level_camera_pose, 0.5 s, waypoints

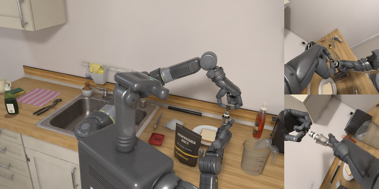R 352 622 969, -19 -26 95, 98 -6 18, 0, tips 64 96 78, 23 43 57, 5 43 52, -12 41 46, -28 38 49. L 372 519 918, -1 100 -9, -95 2 32, 3, tips 17 -33 106, 18 -60 108, 6 -43 70, -9 -41 63, -22 -39 57. Base. Camera 865, 1 45 90, 100 -2 0
R588656492481474595598494518000t500500500i500500500m500500500r500500500l500500500 L593630480499600491405502532003t500500500i500500500m500500500r500500500l500500500 B500500500

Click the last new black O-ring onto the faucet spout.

R588656492481475595598494518000t500499501i500502499m500503501r500502499l500501499
